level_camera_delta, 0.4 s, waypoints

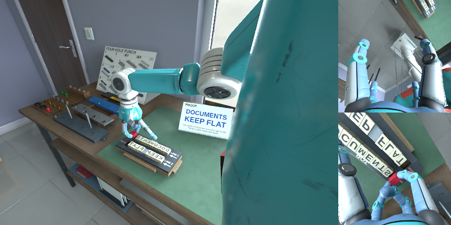R -139 389 472, 0 100 0, -86 -1 51, 73, tips 0 -104 100, 16 0 124, 0 -17 79, -17 0 125. L -202 -12 104, 0 100 0, 50 0 87, 126, tips 0 73 123, 73 0 123, 0 -73 123, -73 0 123. Base. Head -60 32. Camera 465, 0 53 85, 100 0 0

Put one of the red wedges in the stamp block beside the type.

R503513504500500500499t500499500i495500498m500500500r505500498 L500500500 B500500500
